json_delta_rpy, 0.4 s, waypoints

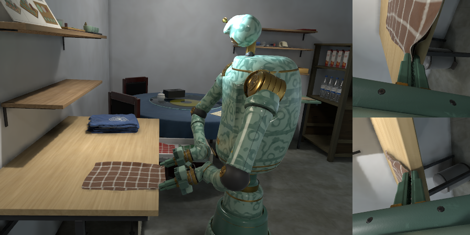R 394 -110 808, 92 1 -38, -38 1 -92, 4. L 392 106 809, 93 0 -37, -37 -1 -93, 3. Base. Camera 383 1140 1397, -3 -97 -26, -100 2 5

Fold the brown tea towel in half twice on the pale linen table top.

{"right": {"position": {"x": 19.0, "y": 0.1, "z": 19.8}, "rotation": {"roll": 0.0, "pitch": 4.5, "yaw": 0.0}}, "left": {"position": {"x": 20.0, "y": -0.2, "z": 17.8}, "rotation": {"roll": 0.2, "pitch": 5.2, "yaw": 0.0}, "grip": 0.02}}
